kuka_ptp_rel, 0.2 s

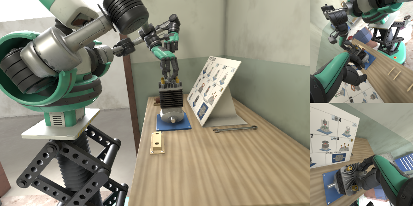R joints 124 -6 -98 86 92 -108 134, 419 100 216, 0 0 -100, 67 -74 0, 26, tips 15 27 124, 24 67 125, 6 67 125, -10 41 64, -21 40 58. L joints 114 66 -86 77 132 -110 -83, 442 346 282, 0 -1 -100, 34 94 -1, 20, tips 15 -30 124, 24 -65 126, 7 -64 125, -10 -40 66, -21 -39 59. Torso joints 248. Base. Camera 374 -680 347, -4 95 -30, 100 1 -9

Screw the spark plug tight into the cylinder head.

R: PTP_REL {A1 0.12, A2 7.81, A3 1.09, A4 11.19, A5 -7.75, A6 10.92, A7 -17.05}
R: GRIP(26.3)
R: SET_little({little_x 0.4, little_y -1.1, little_z 1.4})
L: PTP_REL {A1 -0.10, A2 0.06, A3 -0.04, A4 -0.18, A5 -0.03, A6 -0.06, A7 -0.27}
